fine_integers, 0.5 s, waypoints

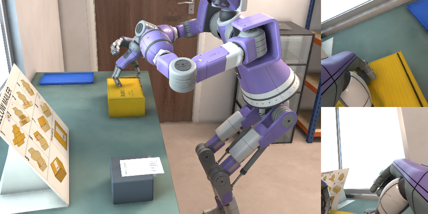R 523 -199 971, 35 82 -46, 79 1 62, 35, tips 15 22 125, 21 71 126, 4 72 125, -12 73 121. L 518 -8 926, -17 -16 -97, -97 -14 19, 69, tips 15 -4 124, 21 -89 125, 4 -88 125, -12 -90 122. Base. Camera 689 1401 1480, -20 -88 -44, -98 21 2
52269,-19938,97066,-14316,-20711,-15070,3486,1515,2185,12467,2109,7125,12558,410,7217,12528,-1236,7251,12144,51774,-769,92597,22037,-18920,-378,6927,1510,-437,12448,2091,-8897,12540,415,-8830,12500,-1222,-8950,12154,0,0,0

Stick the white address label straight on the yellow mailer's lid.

53133,-17862,98505,-12367,-24577,-12505,3008,1521,2475,12448,2109,6891,12559,411,6971,12505,-1236,6965,12144,51708,-740,96009,21950,-18847,-477,7054,1518,-418,12446,2087,-8897,12538,410,-9002,12590,-1281,-8907,12163,6,-16,1
